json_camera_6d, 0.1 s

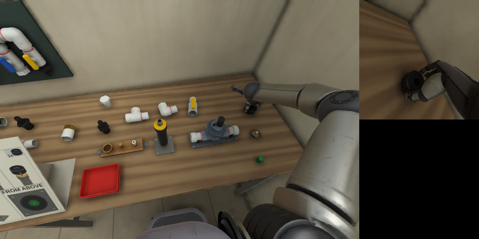R 348 -60 764, 0 56 83, 83 -46 31, 34, tips 12 8 104, 13 71 105, 6 38 53, -8 35 48. Base. Head -9 55. Camera 623, 0 -57 -82
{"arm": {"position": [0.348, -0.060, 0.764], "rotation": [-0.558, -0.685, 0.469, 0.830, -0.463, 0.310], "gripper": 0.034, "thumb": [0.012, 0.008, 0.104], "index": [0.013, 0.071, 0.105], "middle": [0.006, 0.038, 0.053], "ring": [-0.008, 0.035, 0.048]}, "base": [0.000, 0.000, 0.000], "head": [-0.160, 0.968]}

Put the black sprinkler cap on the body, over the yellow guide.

{"arm": {"position": [0.339, -0.079, 0.732], "rotation": [-0.617, -0.649, 0.445, 0.787, -0.512, 0.345], "gripper": 0.019, "thumb": [0.013, 0.028, 0.102], "index": [0.015, 0.050, 0.102], "middle": [0.006, 0.038, 0.053], "ring": [-0.008, 0.036, 0.047]}, "base": [0.000, 0.000, 0.000], "head": [-0.160, 0.968]}
